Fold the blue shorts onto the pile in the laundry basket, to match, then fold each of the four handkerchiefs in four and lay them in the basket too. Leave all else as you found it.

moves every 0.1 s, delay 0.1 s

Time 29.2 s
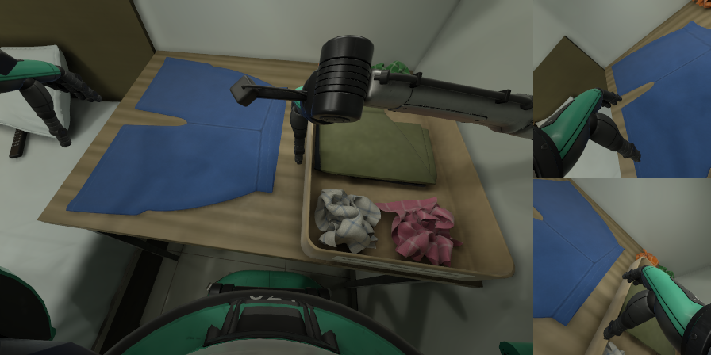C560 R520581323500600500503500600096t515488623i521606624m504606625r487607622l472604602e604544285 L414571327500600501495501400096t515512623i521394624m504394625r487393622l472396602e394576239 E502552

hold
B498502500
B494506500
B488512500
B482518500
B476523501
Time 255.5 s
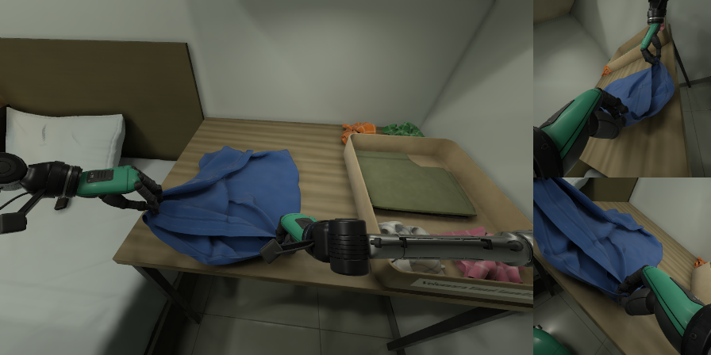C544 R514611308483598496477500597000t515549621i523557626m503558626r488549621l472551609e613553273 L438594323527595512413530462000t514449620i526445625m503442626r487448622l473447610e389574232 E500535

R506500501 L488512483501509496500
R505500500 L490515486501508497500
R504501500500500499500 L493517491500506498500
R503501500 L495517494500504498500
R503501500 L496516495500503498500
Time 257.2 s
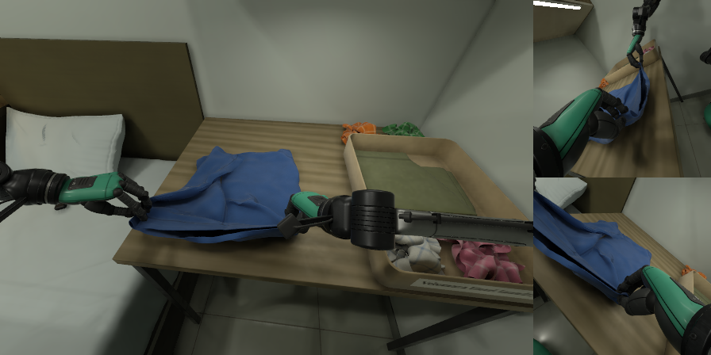C544 R519597314482598501475494597000t515549621i523557626m503558626r488549621l472551609e618546269 L433592321542591506414542471000t514449620i526445625m503442626r487449622l473447610e391576233 E500535

R505460515505498501500 L503466515496496494500
R505461516505499502500 L504466515497496495500
R505461518506499502500 L504466517497495494500
R506462520507499502500 L504465520497494493500
R506462521508499503500 L504465521497494493500
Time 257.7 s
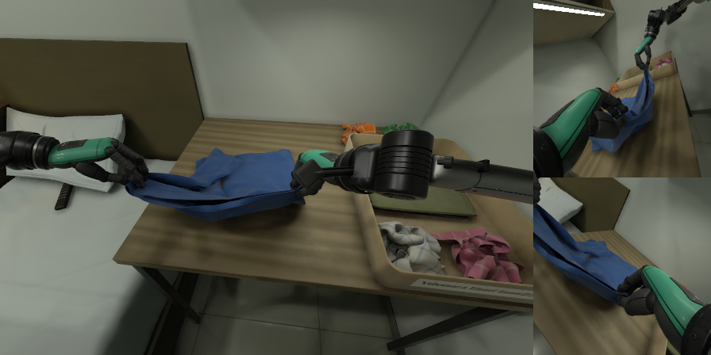C544 R521577323479597510473484595000t515548622i523556626m503558626r488549621l472551609e620538268 L436574329550586503421548461000t514449620i526445625m503442626r487449622l473447610e391573243 E500535

R505462521508499503500e503488497 L503465521497494493500
R505462521509499502500e501488499 L503465521497493492500
R506462521509500502500e501490499 L504465521497493492500
R506463520508500503500 L504465521497493493500
R506462521508499503500 L504465521496493493500
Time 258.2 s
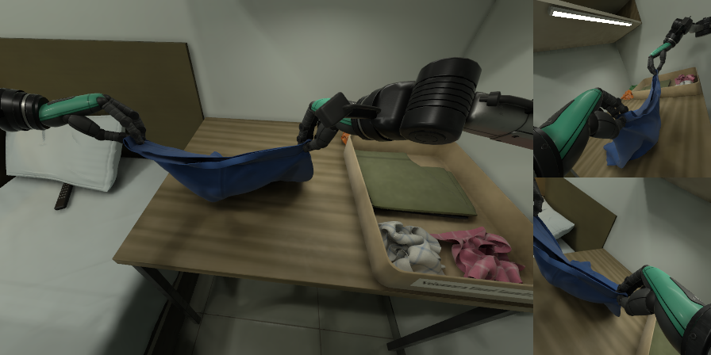C544 R524557335475594524473469591000t515548622i523556626m503558626r488549621l472551609e621533267 L438556340561579504433555450000t514449620i526445625m503442626r487449622l473447610e393569254 E500535

R506463521508499503500 L504465520497493493500
R506462521509499502500 L504465521497493493500
R506464522509500502500 L503465522498493493500e506487519
R506465524509500502500 L504466524499493492500e507487519
R506466525509501502500 L505467525500493492500e508487519
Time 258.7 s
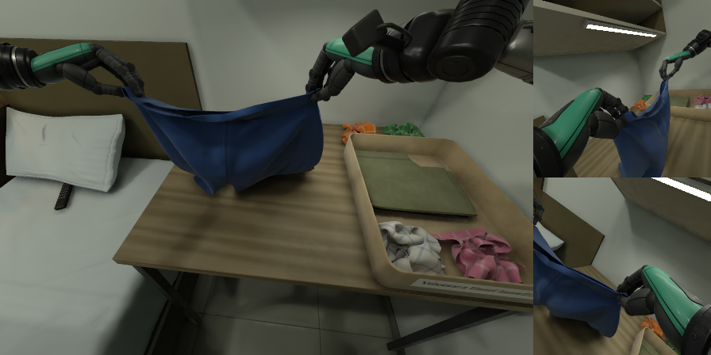C544 R527537347470588537473455585000t514548622i523556626m503558626r488549621l472551609e620529268 L440537352570571507447559439000t514449620i526445625m503442626r487449622l473447610e396563265 E500535

R506467525508501502500t503512495i497487495 L505467526500493493500
R506466525508501502500t502510496i497488496 L504466526500493493500
R507466524509501502500e494493507 L504466525501493493500
R506467524509501501500t503512495i499487495e493490507 L505467525501493493500
R506467524509501501500t504516493i499485494m501491496 L505467525500493493500
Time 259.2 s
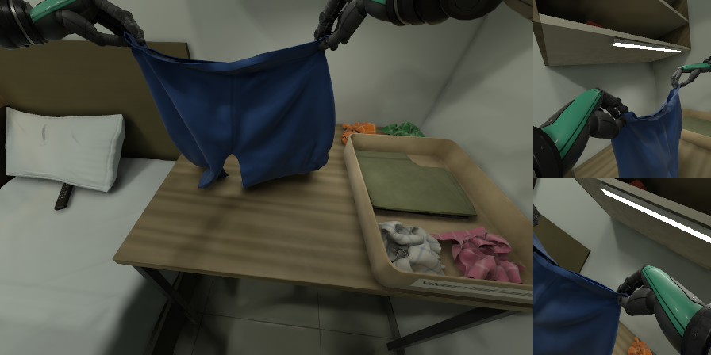C544 R529519361468581550476442578000t514548622i521556626m503558627r488549621l472551609e617526272 L443519366578561515463565433000t514449620i526445625m503442626r487449622l473447610e401555276 E500535

R505469524508500502500t504520490i498483492m501490495 L504470524500493494500
R505475523506500502500t504523488i497481492m501489494 L503475523501494495500
R505477522505500502500t505526486i497479491m501488494 L503476523501494496500
R504477522505500502500t506529483i499477489m502487493 L503477522501494496500
R504476522505501501500t506526486i498479491m502488494 L503476522501495496500
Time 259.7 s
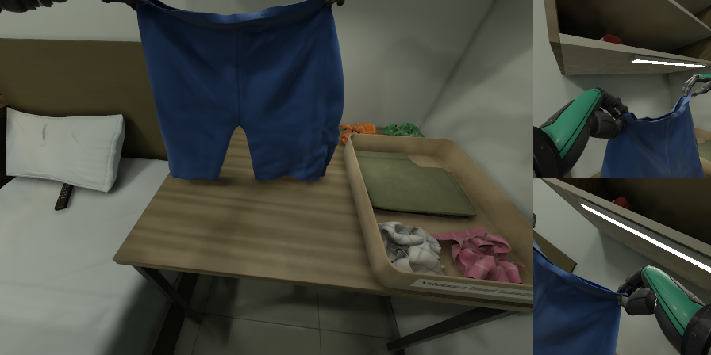C544 R532504374466573559477433570000t514549622i521556626m503558627r488549621l472551609e612523277 L445504379582553524477568430000t514449620i526445625m503442626r487449622l473447610e408545285 E500535

R505477520505501501500t505528483i496478489m502486493r500499500 L503478520501495497500m501512495
R503485512 L502486513
R501494504 L501495504
Rt505526486i496480491m501487494 Lt506477486
R500499499501500500500t504518491i497484493m501489495
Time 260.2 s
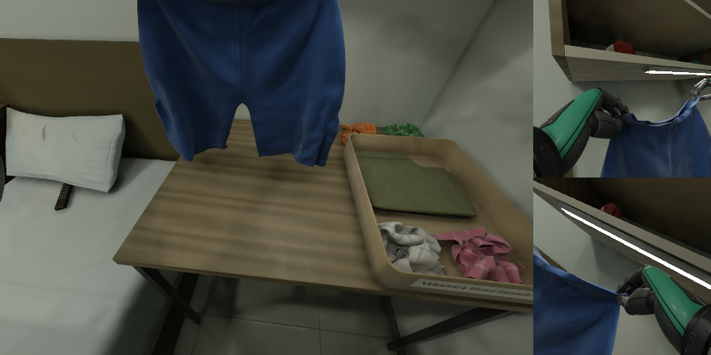C544 R533496383465569563479429567000t514549622i523555626m503558627r488548621l472551609e607521281 L446496388582549529484569430000t513449620i526445625m503442626r487449622l473447610e414537289 E500535

Rt502511495i496488495m501491496
Rt502510496i495490496l500499500 L500499499500500499500
Ri497489496
hold
hold
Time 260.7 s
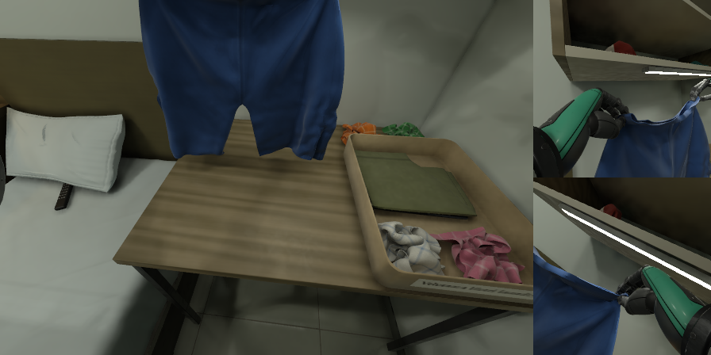C544 R533496383465569564479428566000t514549622i523555626m503559627r488548621l472550609e607521281 L447496387583548529485569429000t513449620i526445625m503442626r487449622l473447610e414538289 E500535

hold
hold
hold
hold
hold
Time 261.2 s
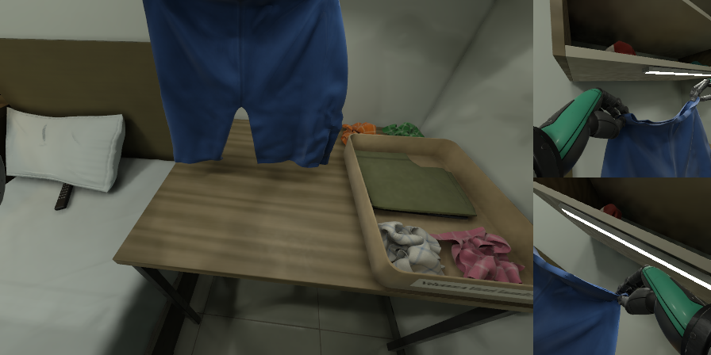C544 R533496383465569564479428566000t513549622i522555626m503559627r488548621l472550609e607521281 L447496387583548529485569430000t513449620i526445625m503442626r487449622l473447610e414538289 E500535

hold
hold
hold
hold
hold
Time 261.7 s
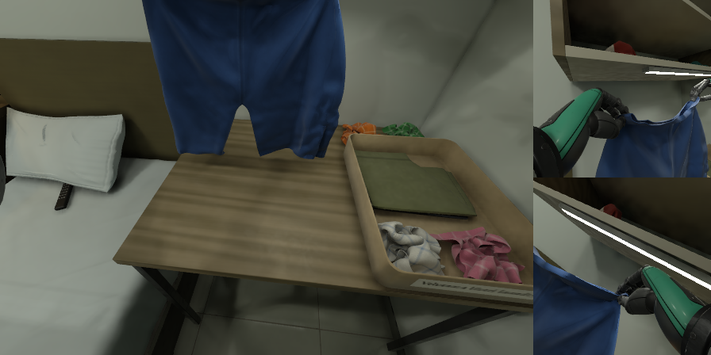C544 R533496383465569564479428566000t513549622i522555626m503559627r488548621l472550609e607521281 L447496387583548529485569430000t513449620i526445625m503442626r487449622l473447610e414538289 E500535

hold
hold
hold
hold
hold
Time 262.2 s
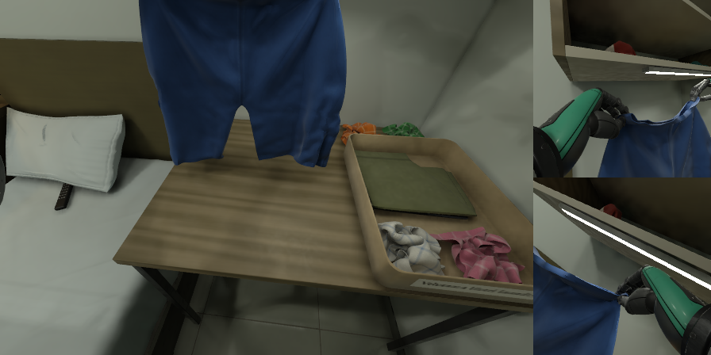C544 R533496383465569564479428566000t513549622i522555626m503559627r488548621l472550609e607521281 L447496387583548529485569430000t513449620i526445625m503442626r487449622l473447610e414538289 E500535

hold
hold
hold
hold
hold
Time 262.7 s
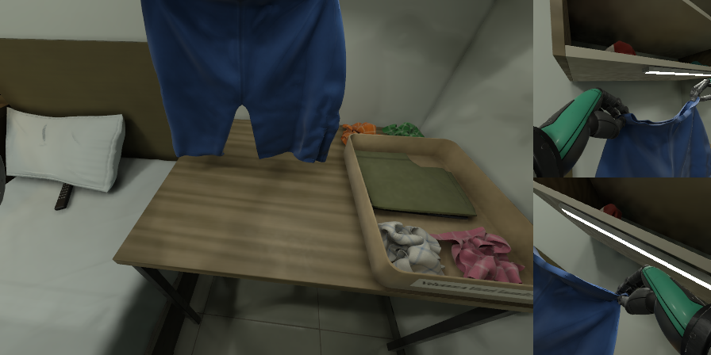C544 R533496383465569564479428566000t513549622i522555626m503559627r488548621l472550609e607521281 L447496387583548529485569430000t513449620i526445625m503442626r487449622l473447610e414538289 E500535

hold
hold
hold
hold
hold
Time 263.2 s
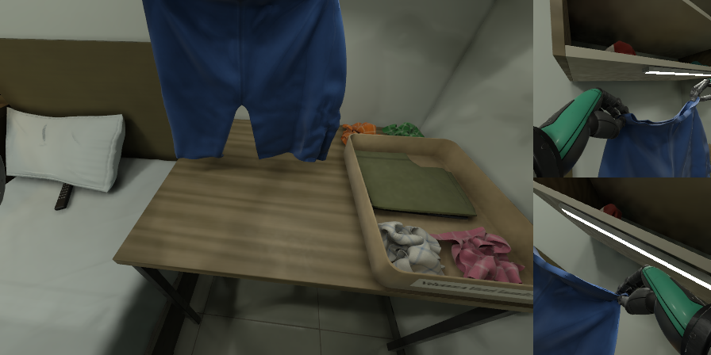C544 R533496383465569564479428566000t513549622i522555626m503559627r488548621l472550609e607521281 L447496387583548529485569430000t513449620i526445625m503442626r487449622l473447610e414538289 E500535

hold
hold
hold
hold
hold
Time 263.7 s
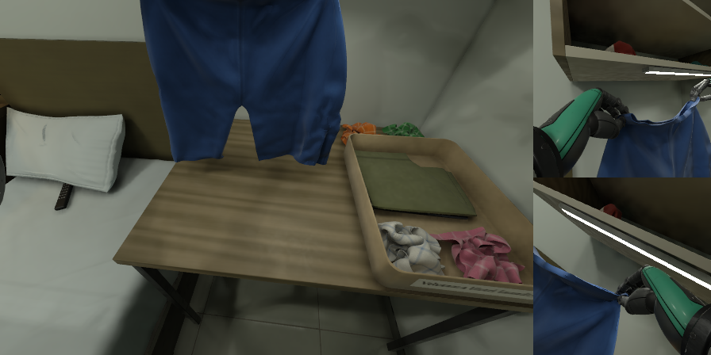C544 R533496383465569564479428566000t513549622i522555626m503559627r488548621l472550609e607521281 L447496387583548529485569430000t513449620i526445625m503442626r487449622l473447610e414538289 E500535

hold
hold
hold
hold
hold
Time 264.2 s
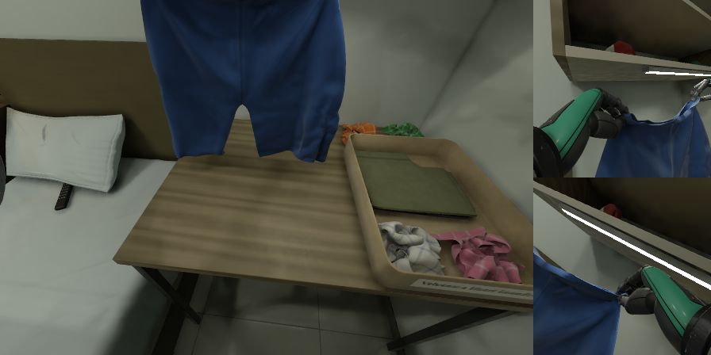C544 R533496383465569564479428566000t513549622i522555626m503559627r488548621l472550609e607521281 L447496387583548529485569430000t513449620i526445625m503442626r487449622l473447610e414538289 E500535

hold
hold
hold
hold
hold
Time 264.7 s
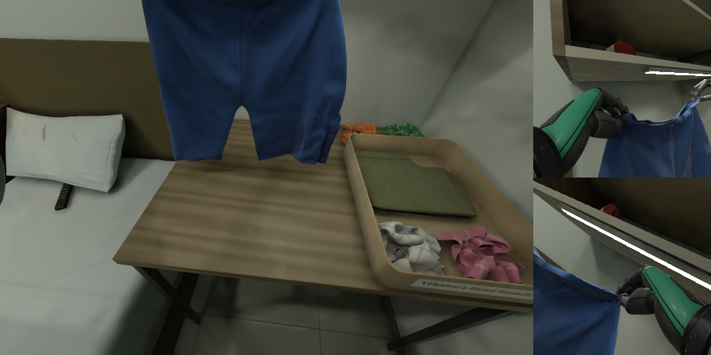C544 R533496383465569564479428566000t513549622i522555626m503559627r488548621l472550609e607521281 L447496387583548529485569430000t513449620i526445625m503442626r487449622l473447610e414538289 E500535

hold
hold
hold
B503500500
B509501500
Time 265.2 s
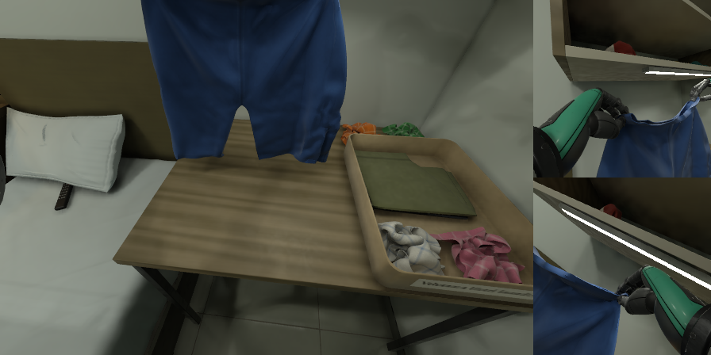C544 R533496383465569564479428566000t513549622i522555626m503559627r488548621l472550609e607521281 L447496387583548529485569430000t513449620i526445625m503442626r487449622l473447610e414538289 E500535

B515502500
B521502500
B527503500
B531504501
B533504501
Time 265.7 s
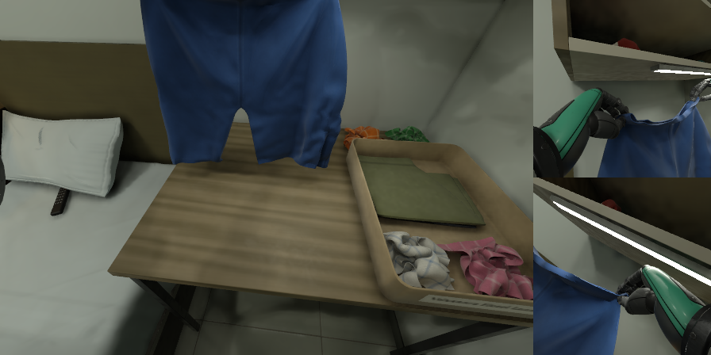C544 R533496383465569564479428566000t513549622i522555626m503559627r488548621l472550609e607521281 L447496387583548529485569430000t513449620i526445625m503442626r487449622l473447610e414538290 E500535

L499499500 B534503500
B534503500
B532503500
B529503500
B524503500
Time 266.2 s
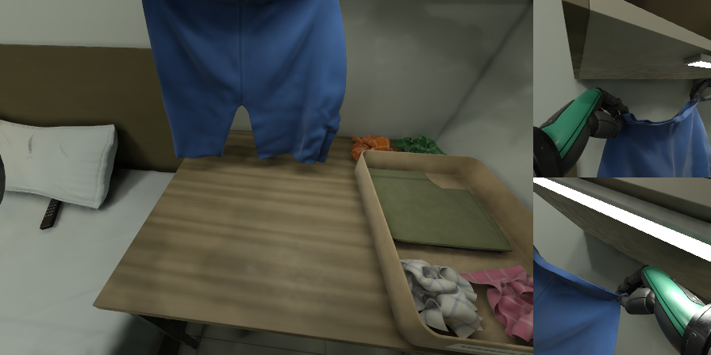C544 R533496383465569564479428566000t513549622i522555626m503559627r488548621l472550609e607521281 L446496388583548529485569429000t513449620i526445625m503442626r487449622l473447610e414537289 E500535

B518502501
B512502500
hold
hold
hold
